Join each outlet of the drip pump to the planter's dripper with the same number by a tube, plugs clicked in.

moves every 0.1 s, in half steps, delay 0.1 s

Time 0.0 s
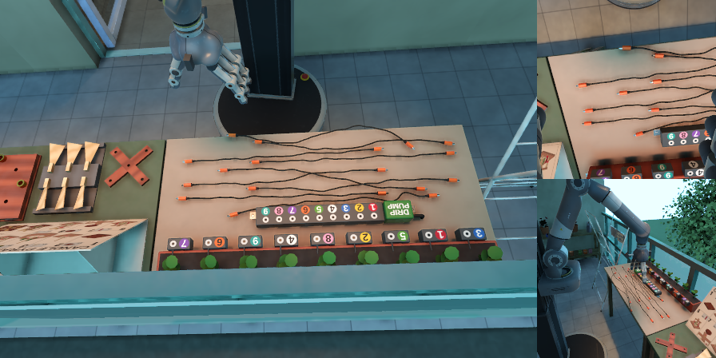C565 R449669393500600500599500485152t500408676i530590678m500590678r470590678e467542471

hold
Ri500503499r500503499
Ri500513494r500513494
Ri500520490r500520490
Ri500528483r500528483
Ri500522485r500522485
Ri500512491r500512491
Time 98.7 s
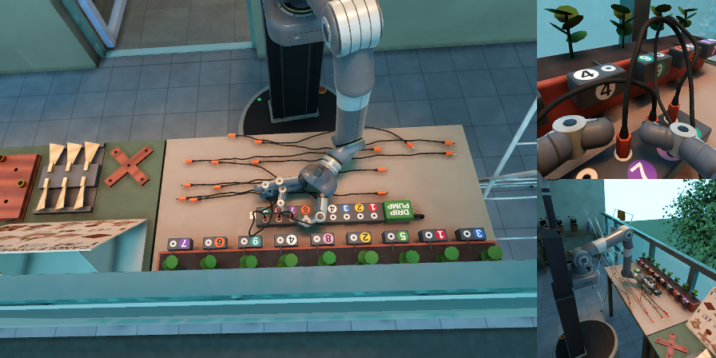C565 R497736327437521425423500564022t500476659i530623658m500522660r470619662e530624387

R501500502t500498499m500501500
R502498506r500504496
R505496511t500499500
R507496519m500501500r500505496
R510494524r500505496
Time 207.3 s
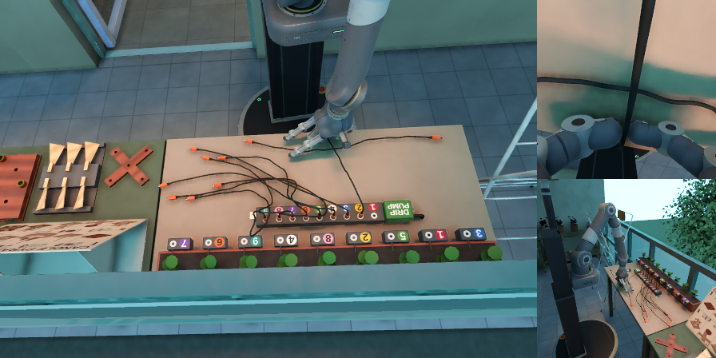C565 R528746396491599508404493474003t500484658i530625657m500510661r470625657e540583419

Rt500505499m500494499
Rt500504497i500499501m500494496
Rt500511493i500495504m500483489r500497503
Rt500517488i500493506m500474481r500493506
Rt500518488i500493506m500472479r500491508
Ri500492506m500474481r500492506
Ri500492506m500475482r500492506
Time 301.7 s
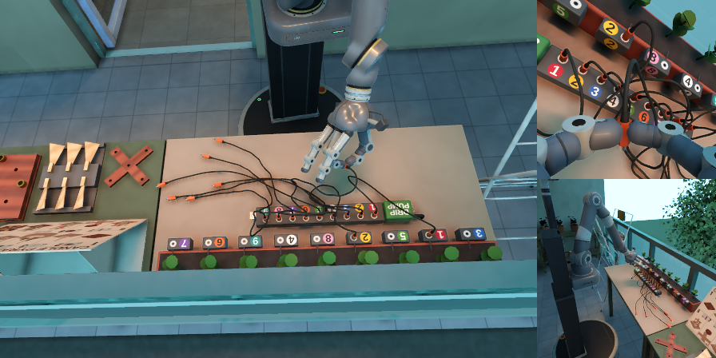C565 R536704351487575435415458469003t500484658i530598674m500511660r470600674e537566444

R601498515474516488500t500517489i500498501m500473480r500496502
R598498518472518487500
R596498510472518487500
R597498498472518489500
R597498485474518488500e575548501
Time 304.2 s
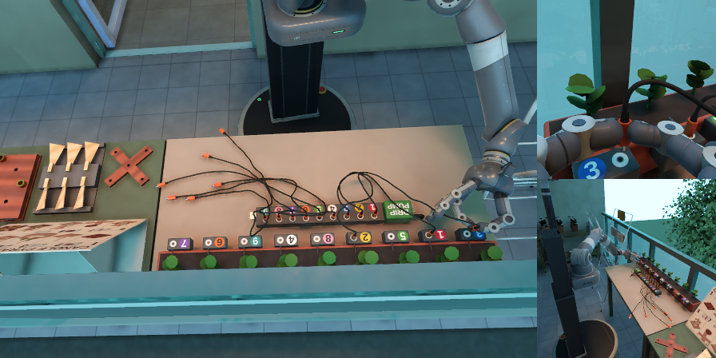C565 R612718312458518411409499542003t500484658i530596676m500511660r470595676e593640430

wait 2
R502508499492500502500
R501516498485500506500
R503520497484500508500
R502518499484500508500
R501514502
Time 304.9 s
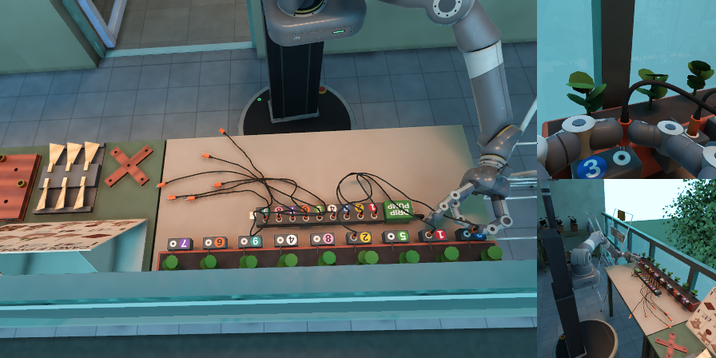C565 R612721311458509410409500542003t500484658i530596676m500511660r470595676e595649430

R500510500
R499506498
R500508500
R502508501
R501510502
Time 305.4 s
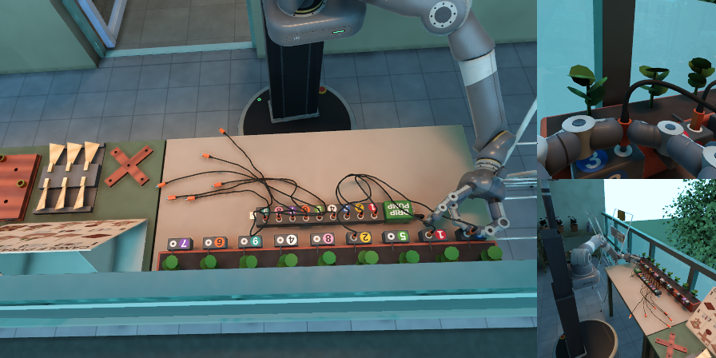C565 R612723311458504410409500542003t500484658i530596676m500511660r470595676e595655430

R502512501
R504516501
R501516502
R499516502
R499514504500500500500
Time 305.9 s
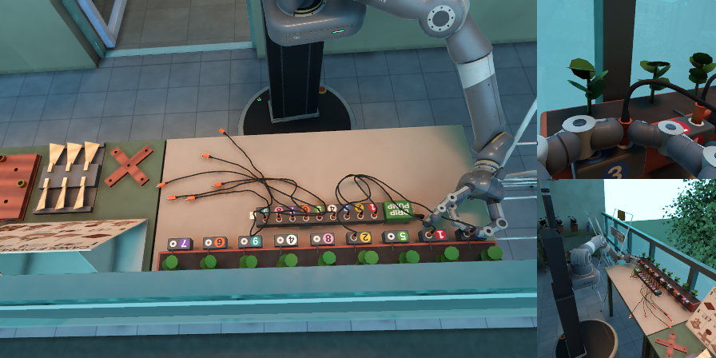C565 R612726311458504409409500542003t500485658i530596676m500511661r470595676e595657430

R500518506
R501522504
R501524502
hold
R501524502
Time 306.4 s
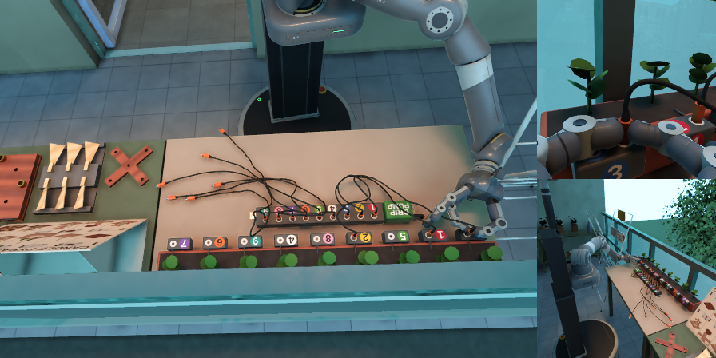C565 R612726311458502409409500542003t500485658i530596676m500511661r470595676e594659430

hold
hold
R501516502
R501508502
R500502500
R500496500
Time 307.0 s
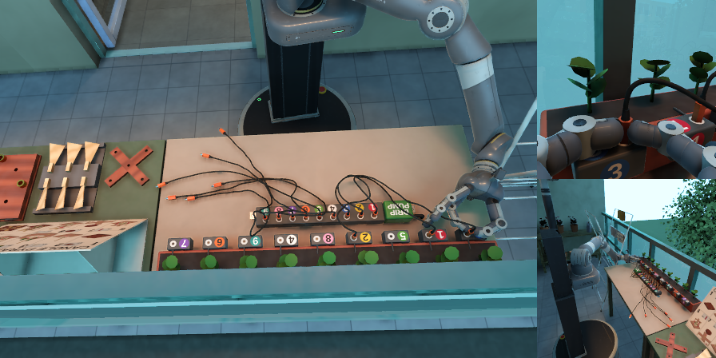C565 R612726311458503409409500542003t500485658i530596676m500511661r470595676e595658430

hold
R500496500
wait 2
R500498500t500515490i500502499m500475482r500502499
R500502500t500506495i500513493m500488491r500514493
Rt500495499i500522487m500504498r500520488
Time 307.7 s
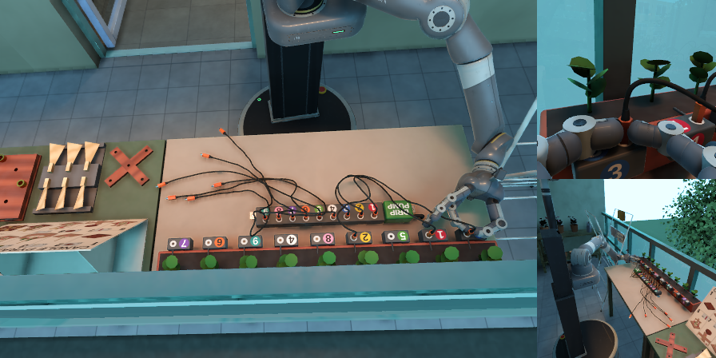C565 R612726311458503409409499542003t500485658i530597675m500511661r470596676e595657430

Rt500491500i500520487m500511499r500519488
Rt500490500i500515489m500512500r500515489
Rt500493501i500510492r500512490
Rt500497501m500503501
Ri500504497
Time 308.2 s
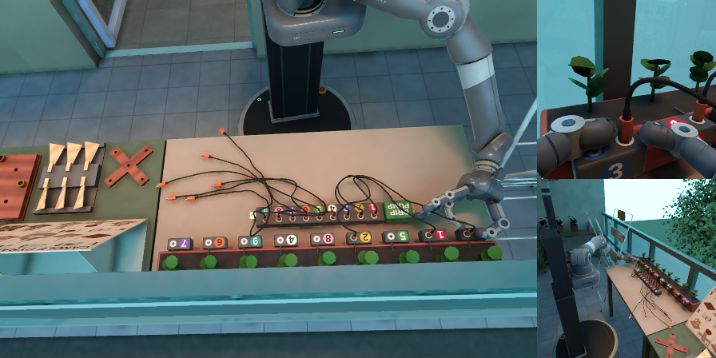C565 R613726311458503409409499542023t500476658i530622659m500523660r470622659e595657430

R503498505t500501500
R507498513t500501500
R511496520
R515494525501500502500
R524488535503500505500
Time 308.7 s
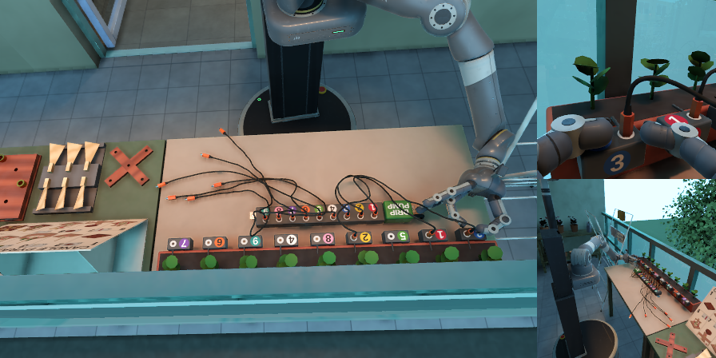C565 R614725314458503409409499542023t500476658i530625657m500522660r470625657e595656431

R530484546506498509500
R534476559513498517500
R531470572517498525500
R514458579519498526500
R490450579522498527500
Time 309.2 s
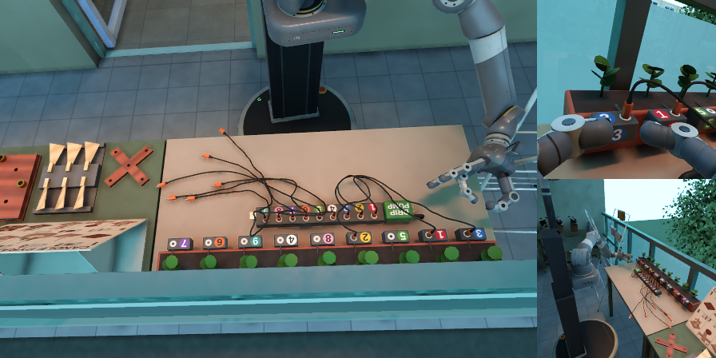C565 R622720328459506409410484539023t500476658i530625657m500522660r470625657e599646439

R471446578524500529500
R460446577524502527500
R446450572523504525500
R437456568523504523500
R425466561524506521500
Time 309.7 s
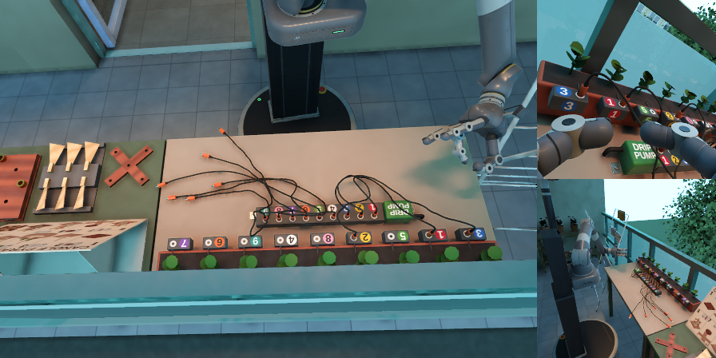C565 R612705351458516411418451530023t500476658i530625657m500522660r470625657e596618450

R417476553523506519500
R410488544523506517500
R405498539522506515500
R401504532524506512500
R400506530523504510500
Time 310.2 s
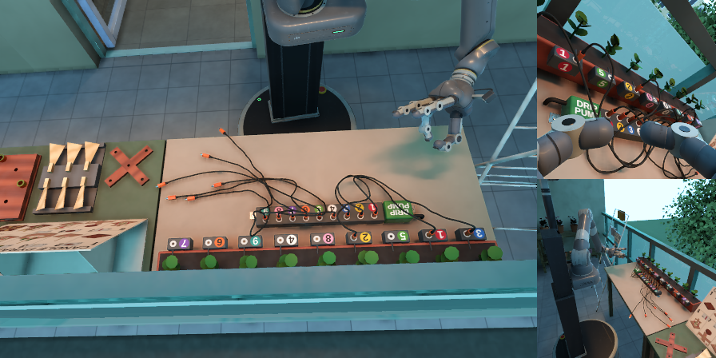C565 R588702365452528417428433519023t500476658i530625657m500522660r470625657e585597452

R400508528523504509500
R400508528522504507500
R402508528524504504500
R403508525525504502500
R403510515529504499500
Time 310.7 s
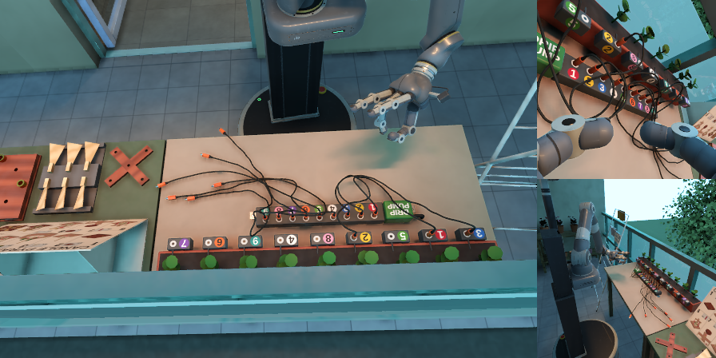C565 R560704373448543426433426504023t500476658i530625657m500522660r470625657e571584450

R404512498532502498500
R409512474533500493500
R413512459532500490500
R410510455529498491500
R406508458523496492500
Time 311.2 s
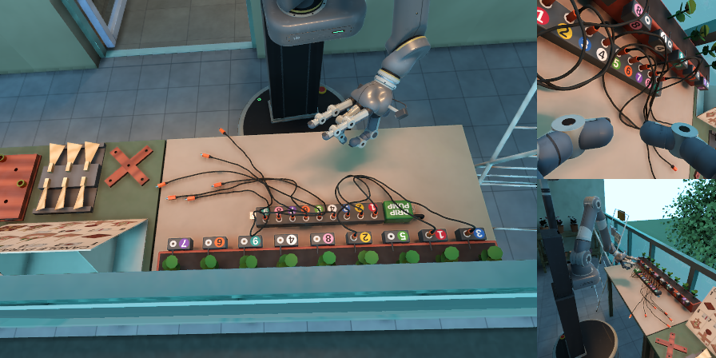C565 R535708368451565442429431482022t500476658i530625657m500522660r470625657e550573442

R404506465516496492500
R402504472514498492500
R400504482514498492500
R398504489513498493500
R398504496509498494500
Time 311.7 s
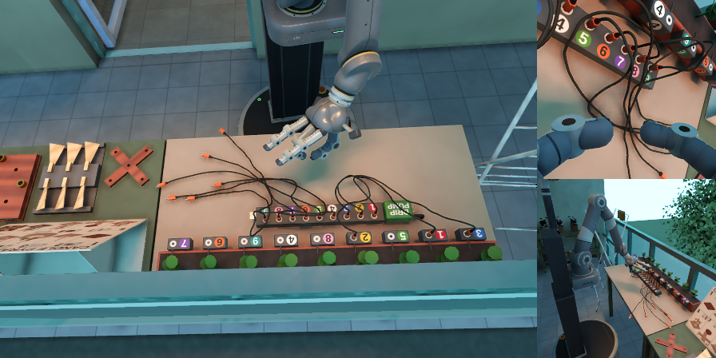C565 R507710361458577453425441469022t500476658i530625657m500522660r470625657e533568437

R399504501509496494500
R397504508509496494500
R396502515509498494500
R400504520509498496500
R403504525509496496500
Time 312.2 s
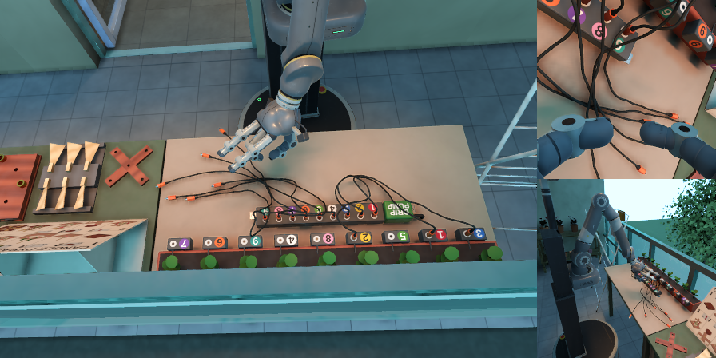C565 R479712363464584459423449462022t500476658i530625657m500522660r470625657e519567436

R403504531509498494500
R404502537509498494500
R414502541509496496500
R422504543507496496500
R428506548507498494500
